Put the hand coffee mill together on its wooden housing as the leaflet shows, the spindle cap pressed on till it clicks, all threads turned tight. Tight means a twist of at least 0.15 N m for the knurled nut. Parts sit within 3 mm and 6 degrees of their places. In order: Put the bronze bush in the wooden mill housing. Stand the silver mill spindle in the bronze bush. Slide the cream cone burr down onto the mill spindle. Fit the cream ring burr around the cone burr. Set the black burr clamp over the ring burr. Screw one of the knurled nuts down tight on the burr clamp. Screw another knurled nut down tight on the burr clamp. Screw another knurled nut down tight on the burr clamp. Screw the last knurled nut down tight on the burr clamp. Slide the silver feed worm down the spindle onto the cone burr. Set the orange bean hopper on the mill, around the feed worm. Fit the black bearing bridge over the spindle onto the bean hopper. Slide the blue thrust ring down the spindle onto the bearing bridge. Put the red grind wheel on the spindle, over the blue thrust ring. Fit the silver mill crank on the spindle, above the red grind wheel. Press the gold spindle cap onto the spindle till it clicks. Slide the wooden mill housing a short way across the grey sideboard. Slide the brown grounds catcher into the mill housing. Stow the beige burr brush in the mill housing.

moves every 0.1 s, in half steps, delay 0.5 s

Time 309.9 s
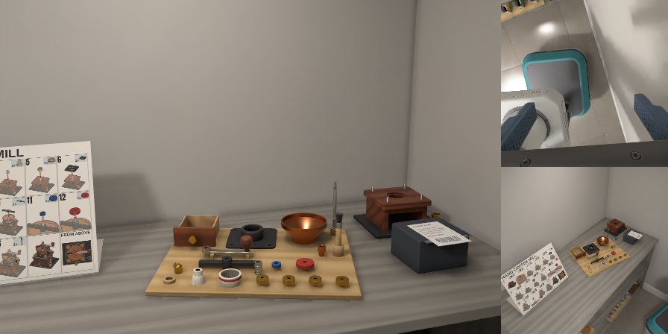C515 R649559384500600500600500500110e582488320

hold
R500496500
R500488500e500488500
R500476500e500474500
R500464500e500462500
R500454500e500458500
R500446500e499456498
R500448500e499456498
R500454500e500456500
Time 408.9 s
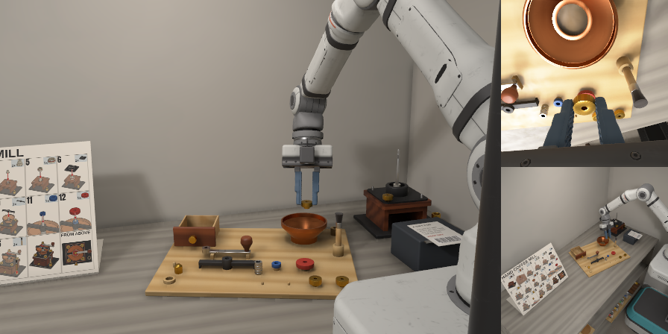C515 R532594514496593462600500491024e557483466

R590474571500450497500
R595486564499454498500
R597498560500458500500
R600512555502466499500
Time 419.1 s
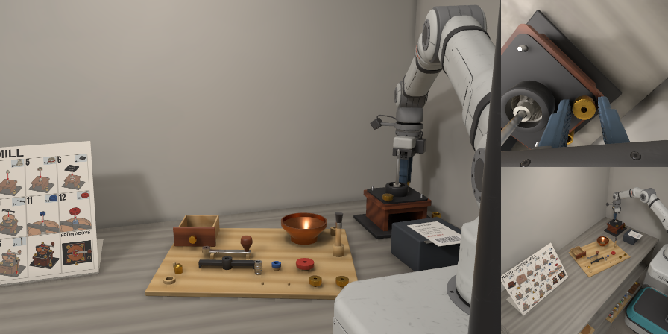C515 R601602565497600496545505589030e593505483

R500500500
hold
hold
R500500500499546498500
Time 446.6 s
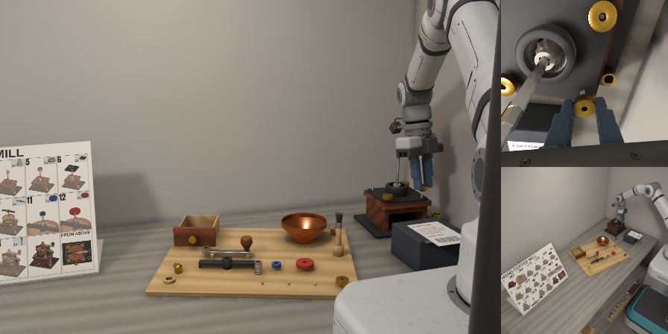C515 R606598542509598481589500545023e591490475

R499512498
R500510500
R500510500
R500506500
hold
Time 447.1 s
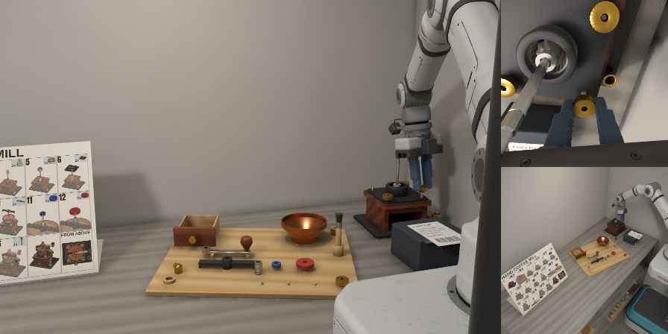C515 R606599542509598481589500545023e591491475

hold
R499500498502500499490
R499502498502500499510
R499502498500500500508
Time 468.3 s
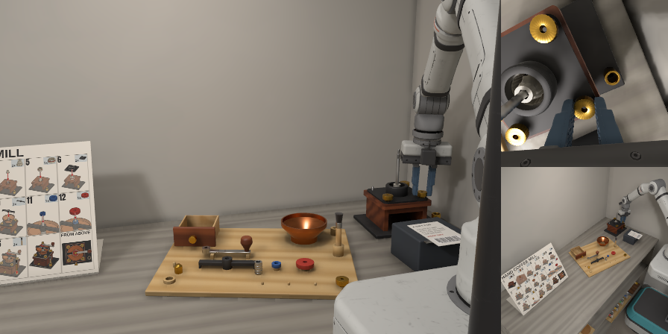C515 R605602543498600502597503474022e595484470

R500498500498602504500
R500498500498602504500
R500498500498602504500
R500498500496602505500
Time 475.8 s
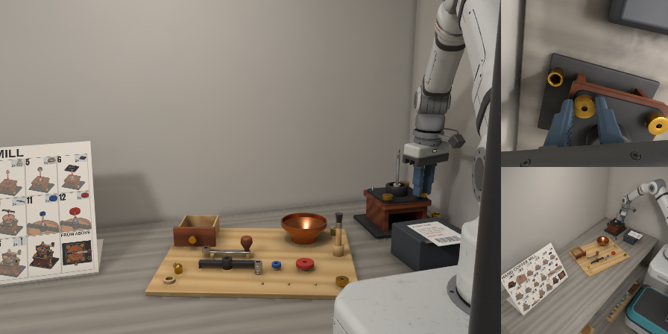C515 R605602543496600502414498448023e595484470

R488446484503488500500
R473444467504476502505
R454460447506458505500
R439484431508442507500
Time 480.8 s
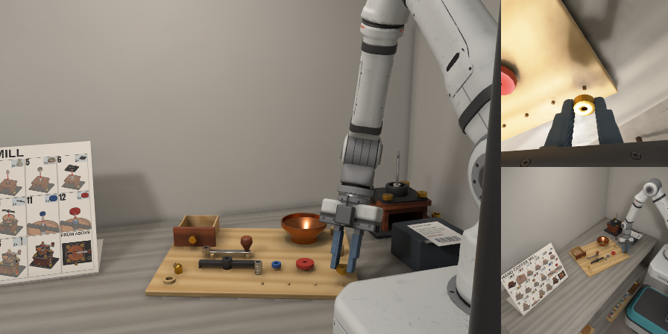C515 R544610472482593467588500453022e565469455

R534484577502436499500
R533486578502434499500
R534488579500434500500
R532488581499434498500
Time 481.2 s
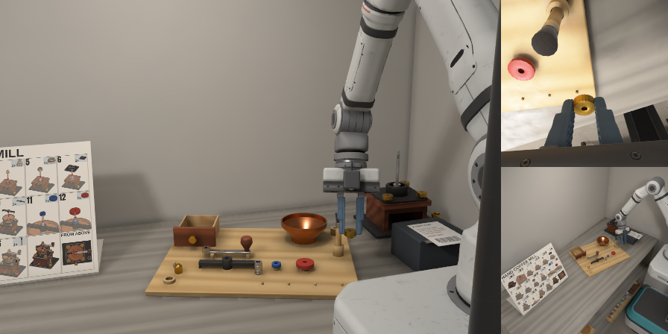C515 R551601485496593462600500491022e566470456

R532490581502434499500
R531490582502434499500
R531488582502434499500
R531490582502434499500
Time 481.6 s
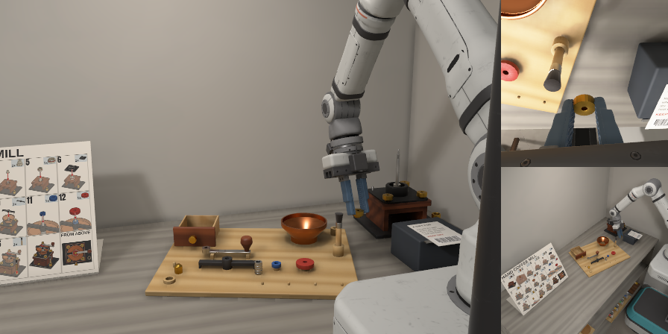C515 R558597502514593465593500538022e565474460

R531490582502434499500
R529488583502434499500
R527490584501436502500
R527492584501436502500
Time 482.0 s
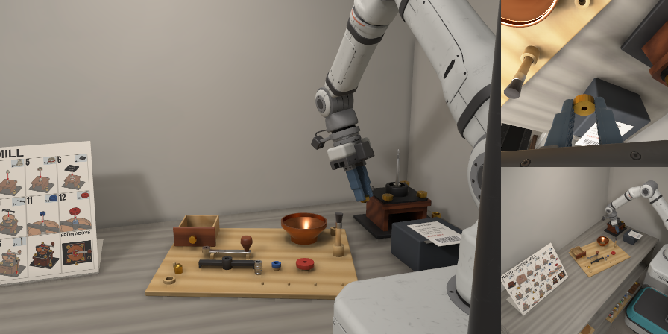C515 R566594521530593477559501580022e565480466

R527496584502434499500
R527506580502436499500
R522518573503442500500
R515528551501460502500
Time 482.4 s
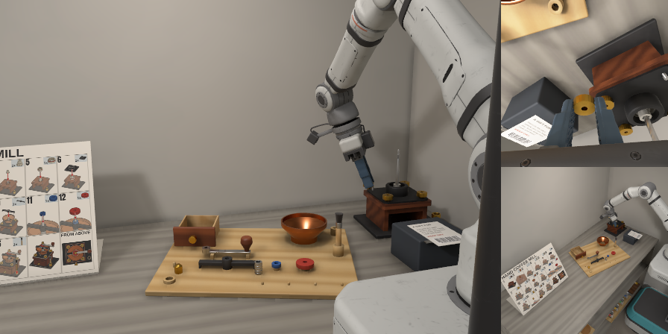C515 R572592537537592491521500598022e566483468

R506532525501478502500
R499524508
hold
R500500500
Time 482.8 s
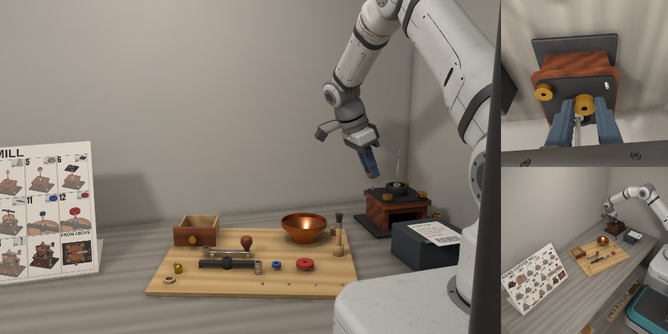C515 R578591554537593509474501597022e569487472

hold
hold
R502506499
R502514499
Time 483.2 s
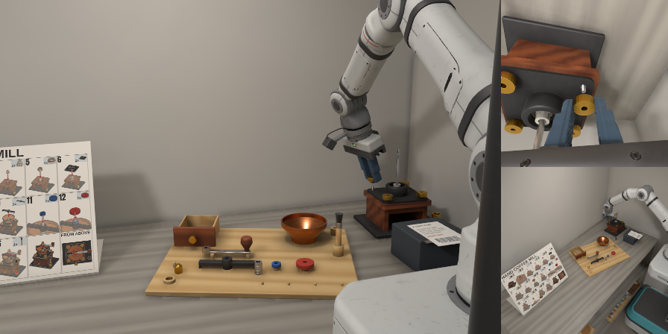C515 R580597561534593516456500590022e570491475

R502518499
R502516499
R500510497
R500504500
R500500500
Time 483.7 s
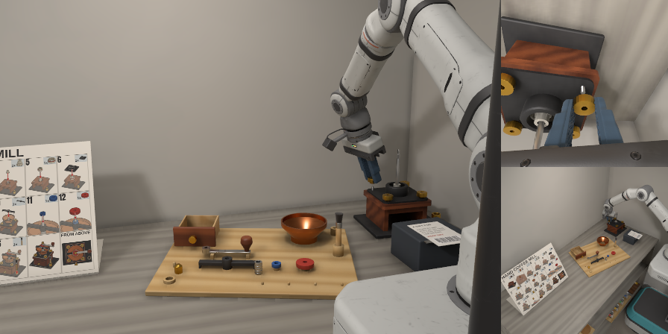C515 R580598561534593517456500590022e571491475

hold
R500498500500500500510
R500498500500500500508
hold
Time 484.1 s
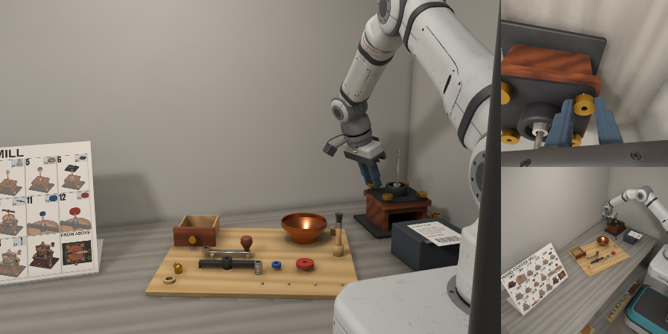C515 R580601561534593516456500590022e571493476

hold
hold
R500500500498500507500
R499502498491500514500
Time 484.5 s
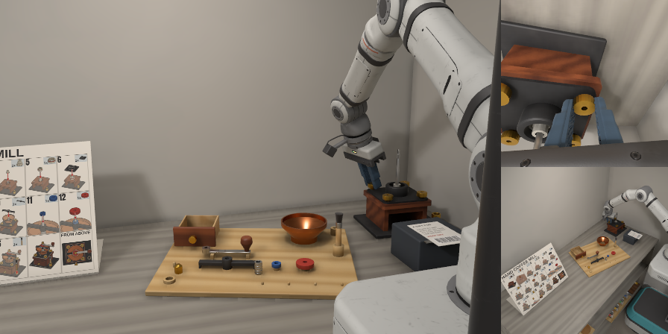C515 R580601561534593516456500590024e570493476

R500502497485500521500
R499502498485500524500
R497502500485502526500
R499502498483502525500
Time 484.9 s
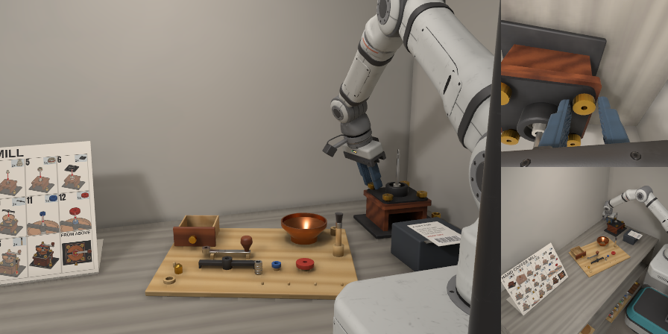C515 R580601561533593516456500590030e571493476

R499502498485500521500
R497500500490494517500
R499500498493464510500
R500500500495438504500
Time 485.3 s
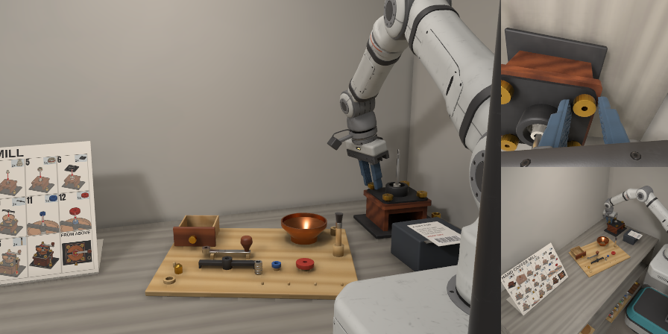C515 R580602561521597508456502590030e574495478

R500498500498450501500
hold
hold
R500500500500500500484
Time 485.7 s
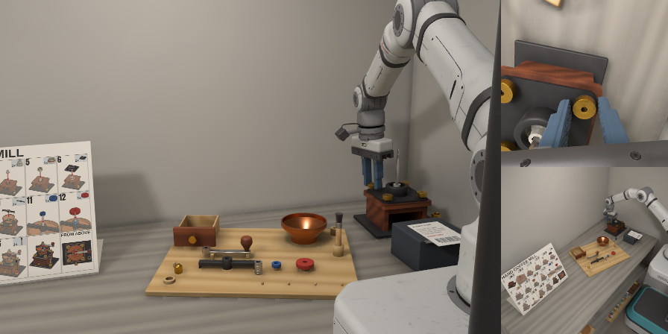C515 R580602561504600498452504588030e579499480

hold
hold
hold
hold
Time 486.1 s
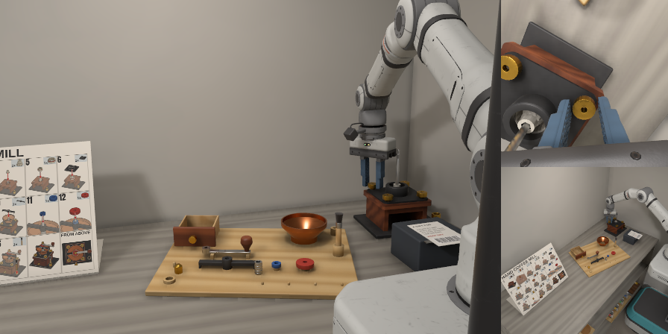C515 R580602561504600498430504571030e579499480

hold
R500500500502544499500
R500500500503588498500
R500498500503606498500
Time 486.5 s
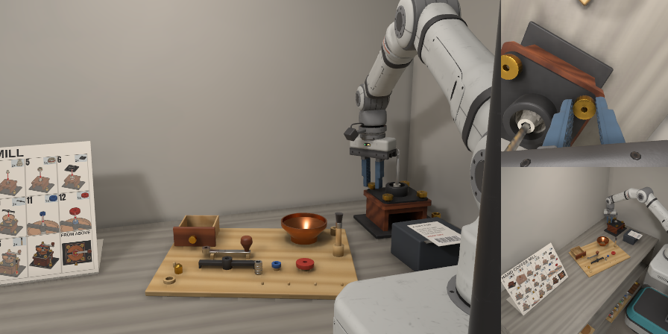C515 R580602561504600498429504571024e579499480

R500498500503608498500
R500498500504608499500
R500498500506608498500
R500498500505608496500
R500500500503608498500
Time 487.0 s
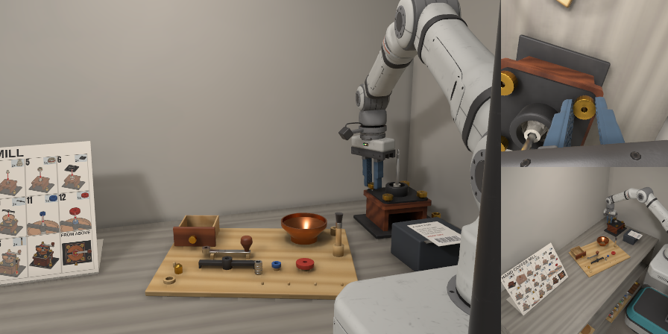C515 R580602561504600498464504593024e579499480

R500500500504608499500
R500500500506608498500
R500498500505608496500
R501498502505608496500
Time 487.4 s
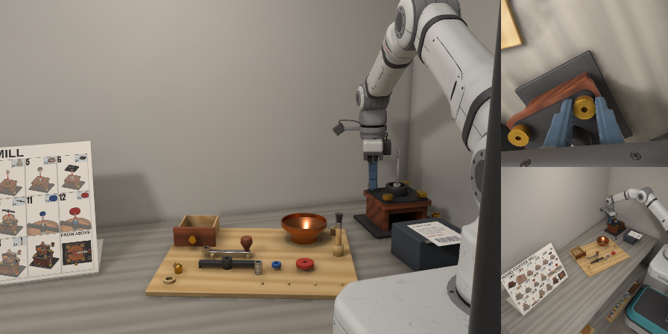C515 R580602561504600497541501591024e579499480

R501498502505608496500
R501498502505608496500
R501498502504608495500
R501498502504608495500
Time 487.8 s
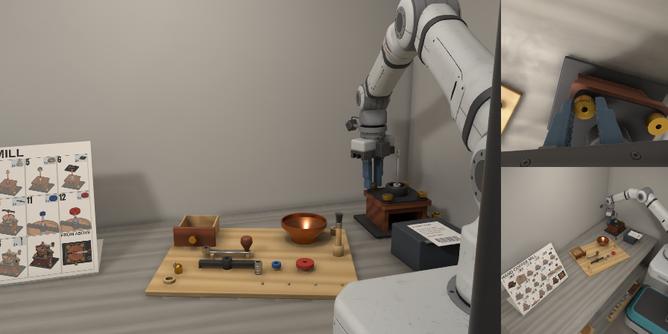C515 R580602561503600497590499544024e580499480

R501498502504608495500
R501498502505608496500
R503498500505608496500
R503498500505608496500
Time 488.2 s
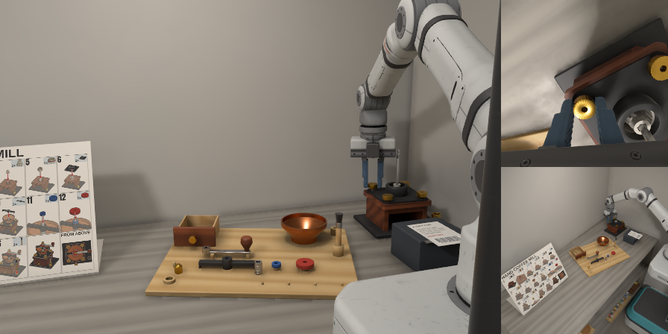C515 R579602561502600497591497458024e580499480

R503498500503608498500
R503498500503606498500
R502498499505606496500
R502498499505608496500
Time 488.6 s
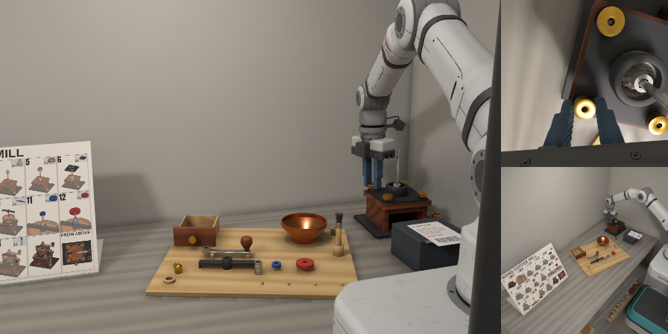C515 R579602561503600497533497406024e579499480

R502498499505608496500
R502498499503602498510
R502498499503564498506
R500498500502524499500
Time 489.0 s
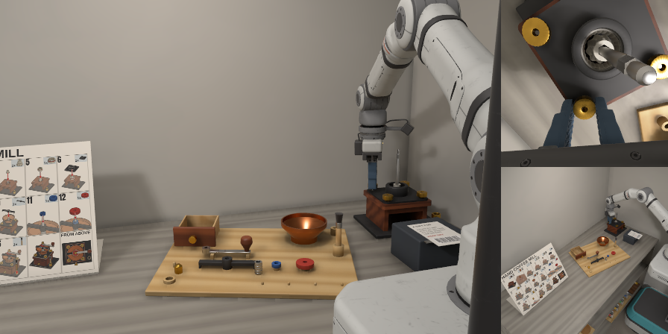C515 R579602561503600497465498406024e580499480

hold
R500500500500492500500
R500500500500456500500
R500500500498416501500
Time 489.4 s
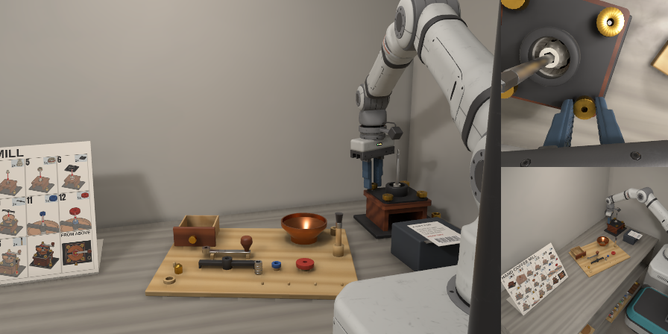C515 R579602561503600497410501457026e580499480

R500500500496396501500
R502500499496392501500
R500500500497392502500
R500498500497392502500
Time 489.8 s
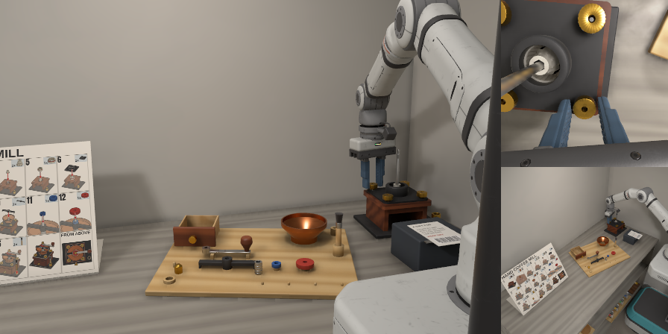C515 R580602561503600497408502462030e579499480

R500498500496392501500
R500500500496392501500
R499500498495392504500
R502500499495392504500
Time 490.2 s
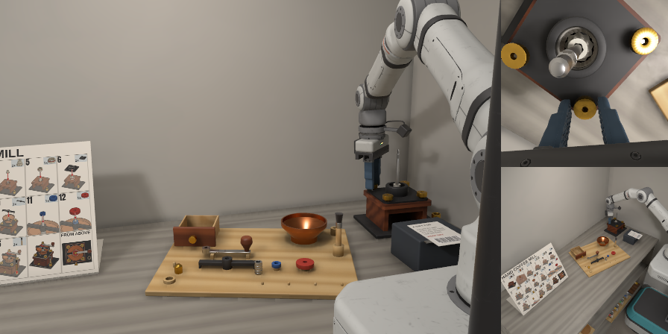C515 R580602561504600498450500414030e579499480

R502498499496392501500
R500500500496392501500
R500500500497392502500
R500500500497394502500
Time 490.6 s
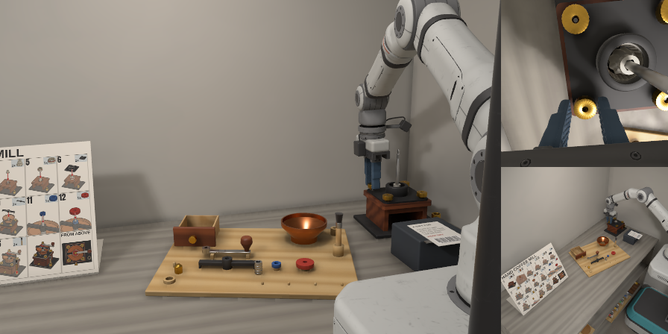C515 R579602561504600498526497404030e579499480

R500498500497394502500
R499498498496392501500
R502500499496392501500
R500500500497392502500
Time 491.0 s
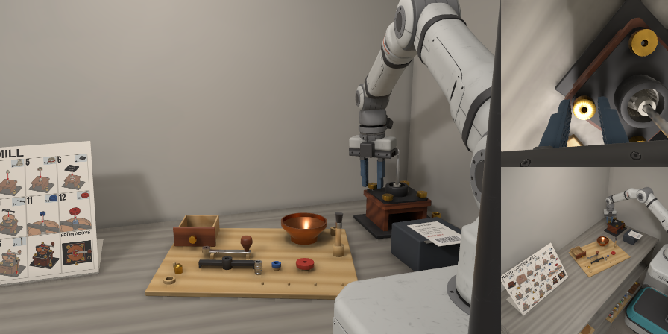C515 R579602561504600497587495451030e579499480

R500500500497392502500
R500498500496392501500
R500498500496392501500
R500500500497392502500
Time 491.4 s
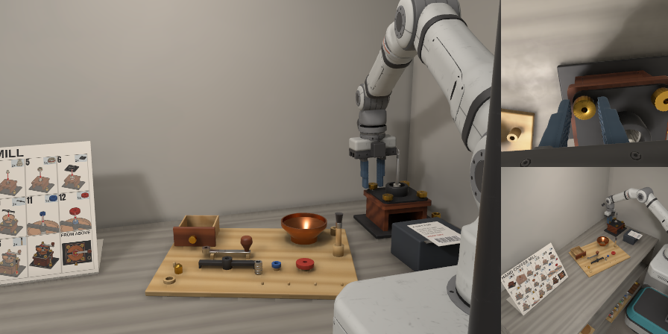C515 R580602561504600498596497528030e579499480

R502500499497392502500
R502500499497392502500
R500498500496392501500
R500500500496400501500
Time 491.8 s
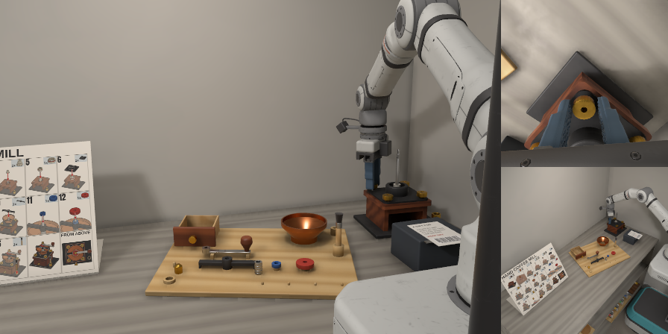C515 R580602561504600497548500588030e579499480

R499500498498436501500
hold
R500498500
R500498500500500500485
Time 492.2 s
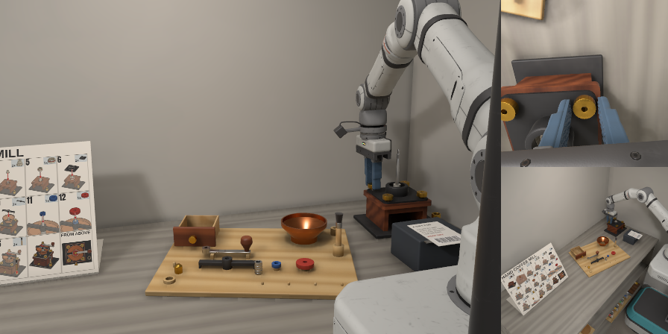C515 R580602561503600498461504592030e579499480

R500500500
hold
hold
hold
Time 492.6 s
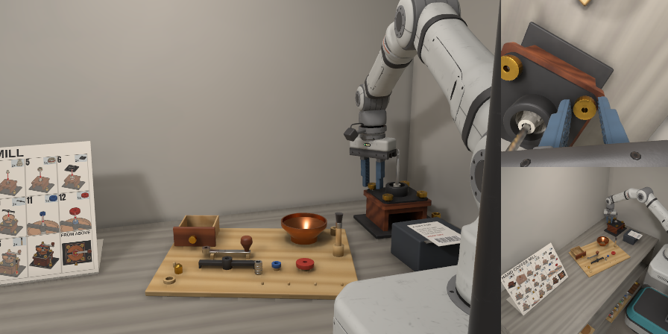C515 R580602561504600498430504571030e579499480

hold
R500500500502544499500
R500500500503588498500
R500500500503606498500
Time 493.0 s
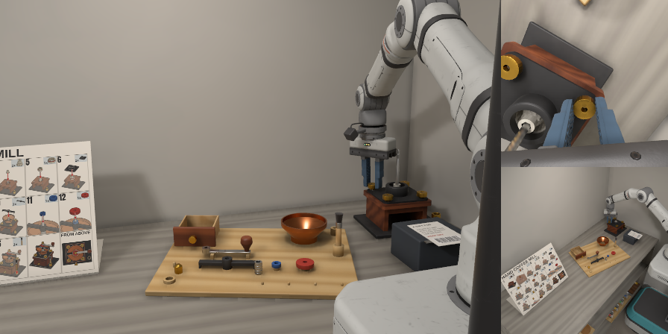C515 R579602561504600498429504571024e579499480

R500500500504608499500
R500500500504608499500
R500500500504608499500
R500500500503608498500
R500498500505608496500
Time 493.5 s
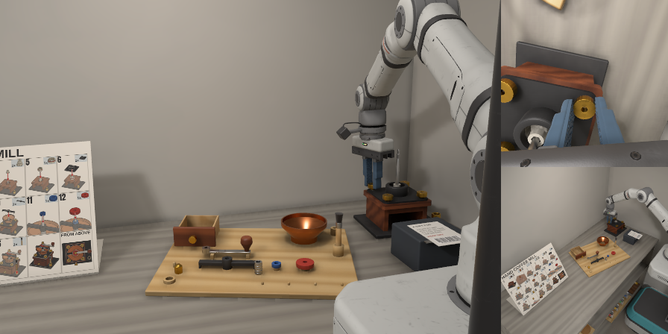C515 R580602561504600498463504593023e579499480

R500498500505608496500
R500498500505608496500
R500498500503608498500
R500498500505608496500
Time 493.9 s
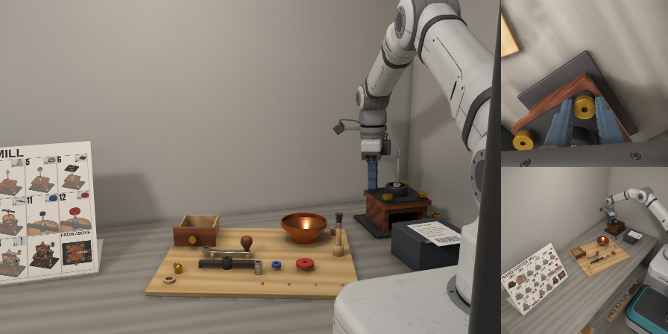C515 R580602561503600497550501587023e579499480

R500498500505608496500
R500498500505608496500
R500498500503608498500
R500498500503608498500
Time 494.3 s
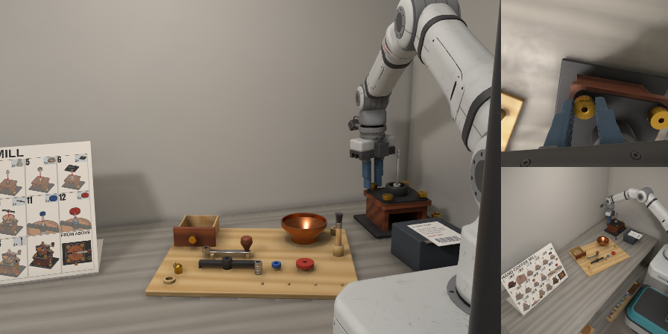C515 R579602561503600497597498526023e579499480

R500498500503608498500
R500498500505608496500
R500498500506608498500
R500498500504608499500
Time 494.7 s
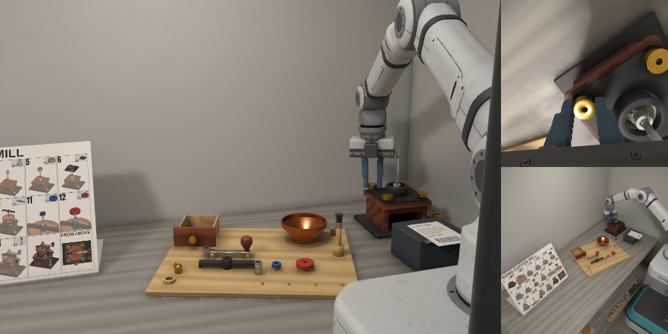C515 R579602561504600497591496458023e579499480

R500498500504608499490
R500498500503608498500
R500498500505608496500
R500498500505608496500
